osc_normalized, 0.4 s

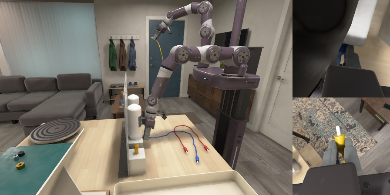R 394 -466 632, 56 -35 -75, -53 -85 0, 15. L 559 239 57, 21 12 -97, 0 -99 -12, 15. Base. Camera 633 938 540, -10 -94 -33, -99 11 -1

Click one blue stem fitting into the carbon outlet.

[0.015, 0.005, -0.003, 0.000, 0.000, 0.000, 1.00, -0.055, 0.000, -0.005, -0.008, 0.024, 0.004, 1.00, 0.003, 0.001, -0.001]
